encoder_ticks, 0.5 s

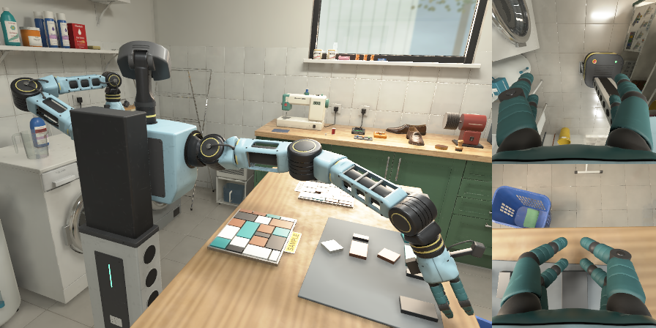R joints 147 83 50 45 97 59 -137, -102 -887 45, 0 -53 -85, -100 0 0, 17, tips 19 -17 131, 19 17 131, -19 17 131, -19 -17 131. L joints 34 121 -9 127 -53 95 -63, 300 349 200, -1 1 -100, 0 -100 -1, 112, tips 19 66 131, 19 -66 131, -19 -66 131, -19 66 131. Torso joints 638. Base. Camera -748 -644 522, 89 32 -32, 35 -94 3
3718,2991,2614,2556,3154,2719,494,17,19,-17,131,19,17,131,-19,17,131,-19,-17,131,2438,3423,1940,3498,1448,3132,1336,112,19,66,131,19,-66,131,-19,-66,131,-19,66,131,638,0,0,2048

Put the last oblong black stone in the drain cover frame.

3742,2896,2725,2730,3095,2657,370,17,19,-17,131,19,18,131,-19,17,131,-19,-17,131,2438,3423,1939,3498,1447,3132,1335,112,19,66,131,19,-66,131,-19,-66,131,-19,66,131,638,0,0,2048
